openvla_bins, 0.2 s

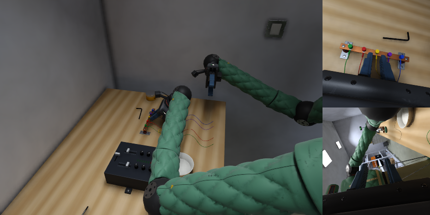R 220 -81 987, -18 70 -69, 5 71 70, 41. L -40 46 1143, -65 50 57, 25 -58 78, 18. Camera 758, -2 -81 -59

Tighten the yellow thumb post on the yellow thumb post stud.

128 128 128 128 128 128 95 127 121 123 140 121 113 43
